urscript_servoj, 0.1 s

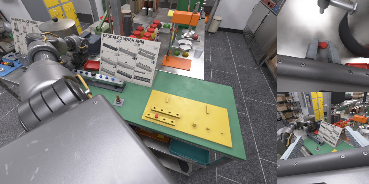R joints 111 38 -55 143 -40 -11 -47, 326 12 581, 20 97 -11, 97 -19 15, 110. L joints 10 86 -35 58 -71 -41 6, 172 919 85, -41 64 -65, 84 54 0, 24. Torso joints 818. Base. Head 50 49. Camera 101 61 631, 42 50 -75, 76 -64 0
servoj([1.9327, 0.6674, -0.9532, 2.4994, -0.7041, -0.1942, -0.8199]) # right
rq_move(0) # right
servoj([0.1832, 1.4963, -0.6142, 1.0127, -1.2408, -0.7076, 0.1055]) # left
rq_move(199) # left
set_torso([0.818])
set_base([0.000, 0.000, 0.0000])
set_head([0.8702, 0.8517])

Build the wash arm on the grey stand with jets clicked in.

servoj([1.9305, 0.6718, -0.9519, 2.5027, -0.7026, -0.1935, -0.8205]) # right
servoj([0.1862, 1.4982, -0.6125, 1.0184, -1.2501, -0.7142, 0.1098]) # left
rq_move(254) # left
set_base([0.000, 0.000, -0.0005])
